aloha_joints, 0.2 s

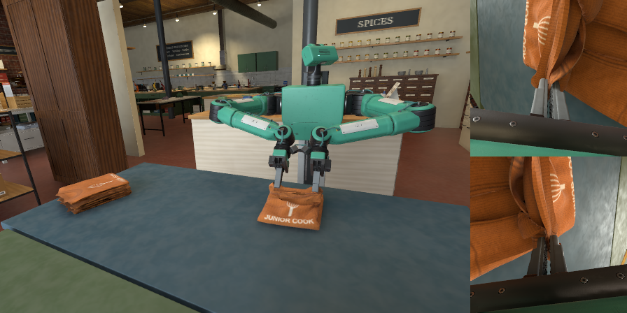R joints 93 25 -103 96 46 -68 -5, 727 -65 76, 69 0 -72, 72 0 69, 5. L joints 89 26 -98 96 43 -70 -7, 729 66 75, 70 0 -72, -72 -1 -70, 4. Torso joints 554. Base. Camera 1552 101 459, -89 -35 -30, -35 93 -5
[1.547, 0.448, -1.710, 1.676, 0.758, -1.227, -0.130, 0.04, 1.616, 0.436, -1.798, 1.681, 0.798, -1.187, -0.088, 0.05, 0.554, 0.000, 0.000, 0.000]

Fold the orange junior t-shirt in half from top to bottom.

[1.524, 0.458, -1.724, 1.721, 0.691, -1.239, -0.078, 0.03, 1.594, 0.447, -1.812, 1.726, 0.728, -1.200, -0.033, 0.04, 0.554, 0.000, 0.000, 0.000]
